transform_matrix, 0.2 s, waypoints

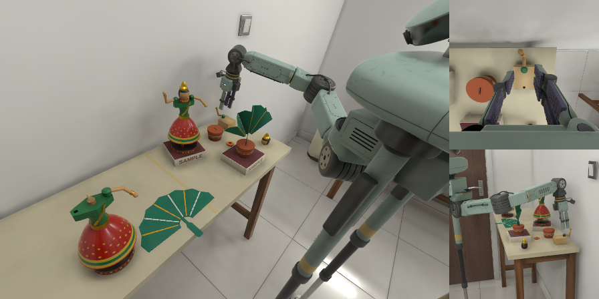R 833 65 915, 15 5 -99, 38 -93 1, 38. Base. Camera -19 547 1377, 68 -41 -60, -44 -89 11
matrix: 0.915 0.376 0.147 0.833 0.374 -0.926 0.046 0.065 0.154 0.013 -0.988 0.915; gripper: 0.038
base: 0.000 0.000 0.000

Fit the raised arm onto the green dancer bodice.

matrix: 0.915 0.376 0.146 0.833 0.373 -0.927 0.046 0.065 0.152 0.012 -0.988 0.892; gripper: 0.027
